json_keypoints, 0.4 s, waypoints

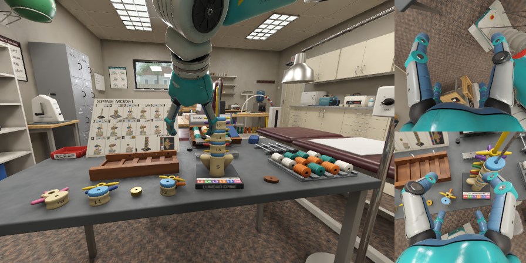R 481 -188 214, 65 -30 -70, -75 -43 -51, 101, tips 0 -58 123, 57 0 123, 0 57 123, -57 0 124. L 361 259 307, 0 0 -100, 0 -100 0, 126, tips 0 73 123, 73 0 123, 0 -73 123, -73 0 123. Base. Head -27 11. Camera 162 -42 247, 88 -44 -19, -45 -89 0
{"right": {"points": [403.0, -151.0, 297.5, 526.1, -161.6, 244.6, 435.8, -213.4, 183.1], "thumb": [0.0, -57.6, 123.1], "index": [57.1, 0.0, 123.3], "middle": [0.0, 56.7, 123.5], "ring": [-56.9, 0.0, 123.6]}, "left": {"points": [361.5, 258.9, 427.5, 361.3, 185.9, 307.4, 361.3, 332.0, 307.5], "thumb": [0.0, 72.7, 123.1], "index": [72.8, 0.0, 123.1], "middle": [0.0, -72.8, 123.1], "ring": [-72.8, 0.0, 123.1]}, "base": [0.0, 0.0, 0.000], "head": [-0.466, 0.193]}

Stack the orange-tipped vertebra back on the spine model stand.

{"right": {"points": [452.8, -97.3, 231.5, 574.6, -124.4, 181.7, 479.7, -164.5, 118.3], "thumb": [0.0, -57.1, 123.0], "index": [57.0, 0.0, 123.1], "middle": [0.0, 57.1, 123.4], "ring": [-57.2, 0.0, 123.6]}, "left": {"points": [361.2, 258.9, 427.5, 361.1, 185.8, 307.5, 361.1, 331.9, 307.5]}, "base": [0.2, 0.0, 0.000], "head": [-0.466, 0.195]}
